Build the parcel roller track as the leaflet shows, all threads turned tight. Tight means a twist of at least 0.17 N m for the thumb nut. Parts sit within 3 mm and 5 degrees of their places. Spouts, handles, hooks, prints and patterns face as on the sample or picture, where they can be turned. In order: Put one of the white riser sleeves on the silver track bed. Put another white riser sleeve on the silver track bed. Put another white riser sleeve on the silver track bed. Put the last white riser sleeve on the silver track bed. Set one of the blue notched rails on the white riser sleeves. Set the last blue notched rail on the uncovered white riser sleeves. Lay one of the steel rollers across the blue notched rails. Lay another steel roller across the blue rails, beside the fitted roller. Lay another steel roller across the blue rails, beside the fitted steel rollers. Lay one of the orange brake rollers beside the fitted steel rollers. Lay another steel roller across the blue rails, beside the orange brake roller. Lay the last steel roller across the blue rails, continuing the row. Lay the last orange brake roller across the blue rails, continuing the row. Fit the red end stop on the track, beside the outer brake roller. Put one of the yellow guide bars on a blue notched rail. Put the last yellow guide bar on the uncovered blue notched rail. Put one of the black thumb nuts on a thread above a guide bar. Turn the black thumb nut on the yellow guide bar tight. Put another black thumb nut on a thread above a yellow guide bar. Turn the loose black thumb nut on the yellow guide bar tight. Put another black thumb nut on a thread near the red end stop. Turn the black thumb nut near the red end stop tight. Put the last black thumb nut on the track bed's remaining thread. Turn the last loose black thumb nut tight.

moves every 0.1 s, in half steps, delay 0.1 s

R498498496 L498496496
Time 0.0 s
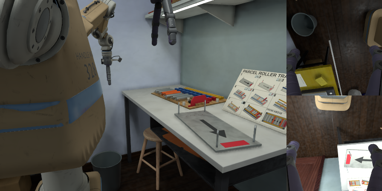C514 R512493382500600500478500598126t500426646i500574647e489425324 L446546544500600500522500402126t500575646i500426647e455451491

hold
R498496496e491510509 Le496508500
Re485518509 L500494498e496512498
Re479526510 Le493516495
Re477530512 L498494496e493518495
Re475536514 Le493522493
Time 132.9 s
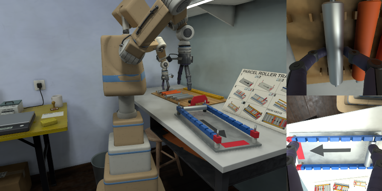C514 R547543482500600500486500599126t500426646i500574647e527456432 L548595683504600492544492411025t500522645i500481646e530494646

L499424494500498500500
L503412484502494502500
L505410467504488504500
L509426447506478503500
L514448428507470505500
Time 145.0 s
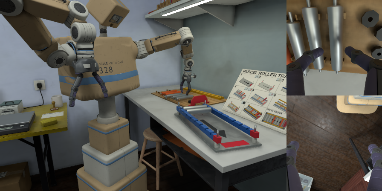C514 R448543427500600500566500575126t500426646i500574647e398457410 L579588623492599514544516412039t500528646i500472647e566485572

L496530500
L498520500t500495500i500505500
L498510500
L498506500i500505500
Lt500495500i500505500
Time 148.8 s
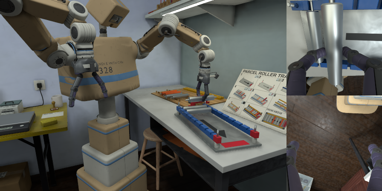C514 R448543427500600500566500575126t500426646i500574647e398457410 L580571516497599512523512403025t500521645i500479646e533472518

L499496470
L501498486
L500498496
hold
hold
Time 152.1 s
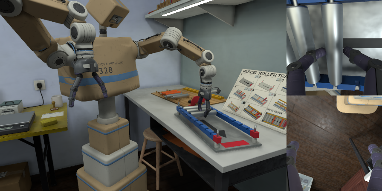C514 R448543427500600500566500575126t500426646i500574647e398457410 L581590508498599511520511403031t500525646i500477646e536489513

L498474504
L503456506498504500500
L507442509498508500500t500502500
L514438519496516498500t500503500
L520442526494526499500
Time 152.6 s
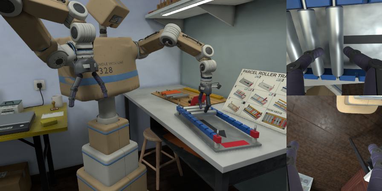C514 R448543427500600500566500575126t500426646i500574647e398457410 L581582509498599510518510402036t500525646i500472647e534483514

L527456532492532501500
L529472534492534501500t500501500
L529484536490534501500
L527490536490534501500
L527494536492534503500
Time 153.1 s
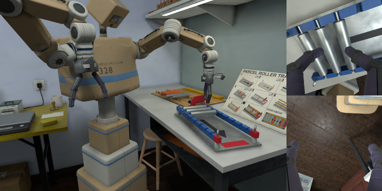C514 R448543427500600500566500575126t500426646i500574647e398457410 L588572516501600503489503401039t500528646i500472647e537478518

L527496534492532503500
L529498534492532503500
L527498534492532503500
L523498528492528503500
L516498521494520503500
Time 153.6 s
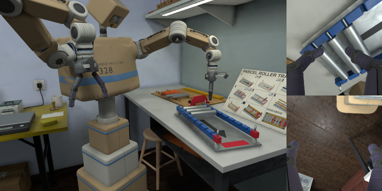C514 R448543427500600500566500575126t500426646i500574647e398457410 L596571525498600496459495409039t500528646i500472647e547480526

L507498511498510500500
L500498504
L498498500500500500500
hold
hold
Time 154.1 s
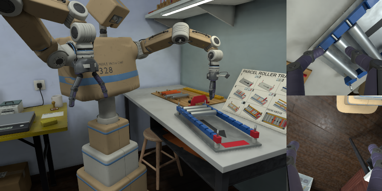C514 R448543427500600500566500575126t500426646i500574647e398457410 L599571527496600493451492413039t500528646i500472647e550481530

hold
hold
L496496500
hold
L498496500
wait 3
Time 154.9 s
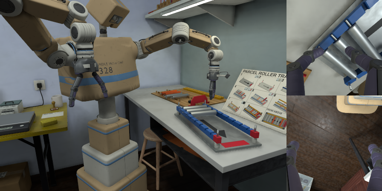C514 R448543427500600500566500575126t500426646i500574647e398457410 L599571527496600493451492413039t500528646i500472647e550481530

B500500502
B501501509
B503503519
B505505528
B507507538
B508509547
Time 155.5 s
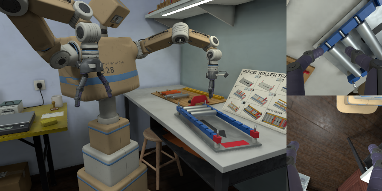C514 R455543427500600500562500578126t500426646i500574647e405457408 L600571535497600493455493411039t500528646i500472647e551481535

B509511556
B510512563
B511512569
B511513573
B512515578
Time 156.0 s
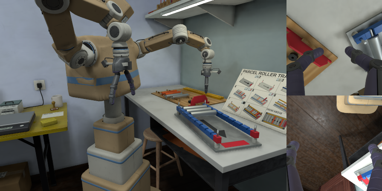C514 R483543433500600500544500590126t500426646i500574647e438457404 L601571569498600493475492403039t500528646i500472647e554481559

B512515579
B513515580
B513515581
B512514579
B512514576
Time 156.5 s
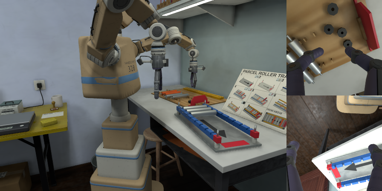C514 R518543451500600500516500599126t500426646i500574647e484457410 L591571617500600492505492400039t500528646i500472647e548481593

B511513571
B511513568
B510511561
B509510555
B507509546
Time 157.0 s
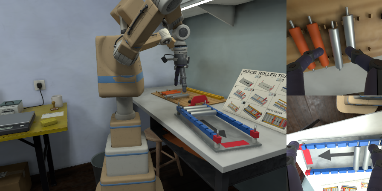C514 R543543475500600500489500599126t500426646i500574647e521457427 L570571654502600493531492405039t500528646i500472647e536481620

B506507537
B504505528
B503503517
B501501508
hold
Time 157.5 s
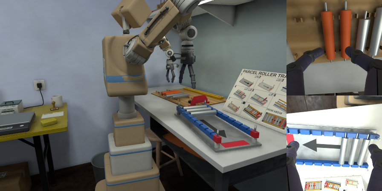C514 R553543489500600500477500597126t500426646i500574647e537457438 L557571670503600493543492410039t500528646i500472647e527481631

hold
hold
hold
L496506500
L494516503
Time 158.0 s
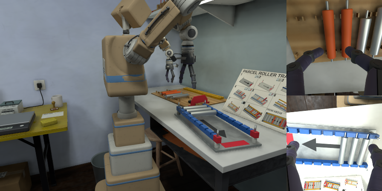C514 R553543489500600500476500597126t500426646i500574647e537457438 L556571670503600493543492410039t500528646i500472647e527481632

L490528505500498500500
L490536505
L490532503
L494520503
L496508500
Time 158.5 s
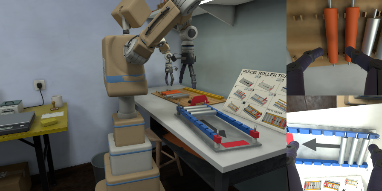C514 R553543489500600500476500597126t500426646i500574647e537457438 L555579671503600493544492411039t500528646i500472647e528486633

L496502500
hold
L498498498
hold
hold
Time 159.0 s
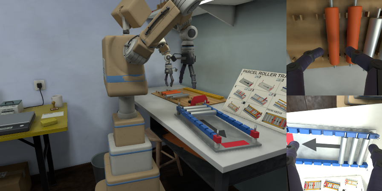C514 R553543489500600500476500597126t500426646i500574647e537457438 L555581671503600493544492411039t500528646i500472647e528487633

hold
hold
L496498500
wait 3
L496506498500498498500
L496518498
L496534496
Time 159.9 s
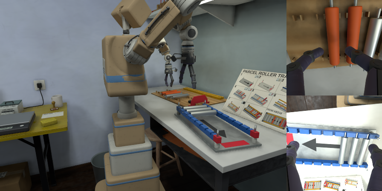C514 R553543489500600500476500597126t500426646i500574647e537457438 L554581671504600493545492411039t500528646i500472647e528488633

L498546498
L498546498
L498540498
L496530500
L496522500t500495500i500505500
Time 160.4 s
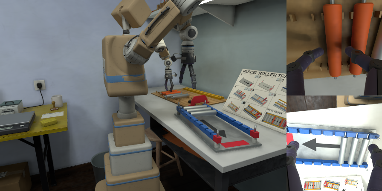C514 R553543489500600500476500597126t500426646i500574647e537457438 L554593671504600493545492411039t500528646i500472647e529496634

L498514498
L500506498t500495500i500505500
Lt500501500i500505500
L496498500i500505500
L496498500i500502500
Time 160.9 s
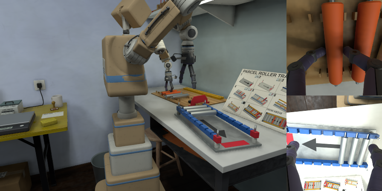C514 R553543489500600500476500597126t500426646i500574647e537457438 L554597671504600493545492411030t500524646i500477647e529498635

Lt500491498i500510497
Lt500483495i500520492
Lt500479492i500528487
L498494498
L498484498t500480493i500528487
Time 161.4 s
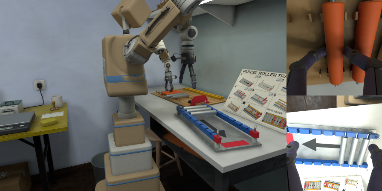C514 R553543489500600500476500597126t500426646i500574647e537457438 L554597671504600493545492411026t500522646i500480646e529499635

L498468500
L498448498t500481493
L498428496500498500500
L499414488502490502500e496438478
L500414476504480504500
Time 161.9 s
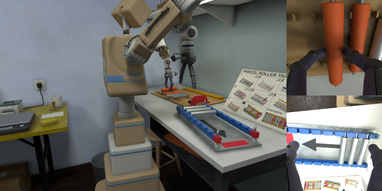C514 R553543489500600500476500597126t500426646i500574647e537457438 L554587671504600493545492411025t500522646i500480646e529492633

L501430468506472503500
L503452462507466505500
L504468459507464507500
L504480459507464507500
L505488461507464507500
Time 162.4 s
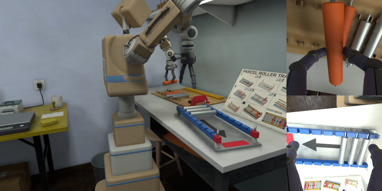C514 R553543489500600500476500597126t500426646i500574647e538457438 L555572663501600500567499426025t500522646i500480646e529479620

L502494460507466507500
L503496462505466508500
L505496461505466508500
L505496467505470508500
L502496474503476506500
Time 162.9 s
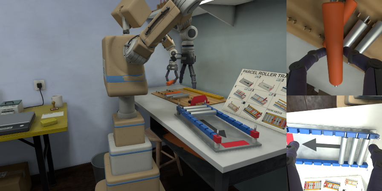C514 R553543489500600500476500597126t500426646i500574647e538457438 L557571652493600504587508452025t500522646i500480646e529477610

L499498486500486502500
hold
hold
hold
hold
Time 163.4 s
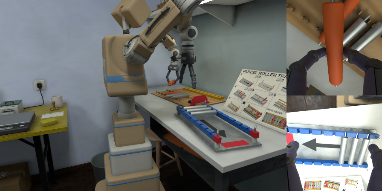C514 R553543489500600500476500597126t500426646i500574647e537457438 L557571649490599505592511462025t500522646i500480646e529477608

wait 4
Le497492510
Le493482517
Le490476519
Le490478521
hold
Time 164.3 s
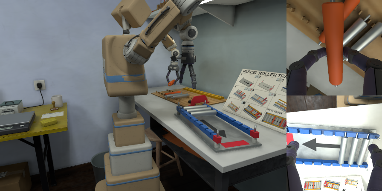C514 R553543489500600500476500597126t500426646i500574647e537457438 L557571649490599505592511462025t500522646i500480646e527474610

hold
hold
B500500499
B499498493
B498495484
B496492474
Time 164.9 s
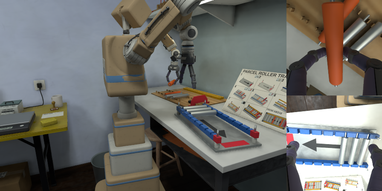C514 R552543488500600500477500597126t500426646i500574647e537457437 L558571648490599504592511461025t500522646i500480646e527472611

B495490464
B494487455
B493485447
L498496500 B491483440
B490481432
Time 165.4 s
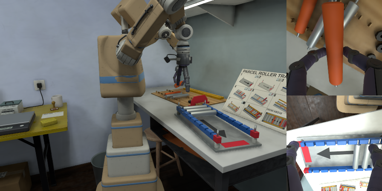C514 R543543471500600500491500600126t500426646i500574647e520457423 L571571628491599506585511449025t500522646i500480646e535472596

B490480428
B489479425
B488478420
B488478420
B488478420
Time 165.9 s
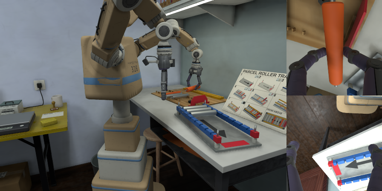C514 R517543442500600500519500598126t500426646i500574647e482457402 L587571586493599508568511427025t500522646i500480646e544472564

B489478421
B489478421
B489478423
B489480429
B490482435
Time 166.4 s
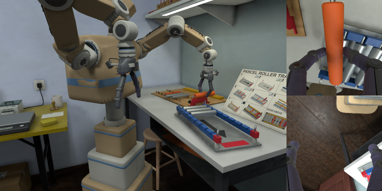C514 R482543420500600500547500588126t500426646i500574647e436457392 L591571537496599510544511411025t500522646i500480646e543472529

B491483441
B493485448
B495488458
B496491466
B496493475
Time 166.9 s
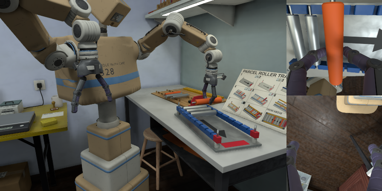C514 R454543411500600500564500577126t500426646i500574647e404457393 L585571503498599511524511404025t500522646i500480646e537472505

B498496486
hold
hold
hold
hold
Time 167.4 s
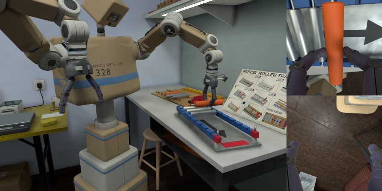C514 R447543410500600500568500574126t500426646i500574647e396457395 L583571495498599511519511403025t500522646i500480646e535472500

hold
L496510504
L497524506e503528488
L497534508500498498500
L499540506
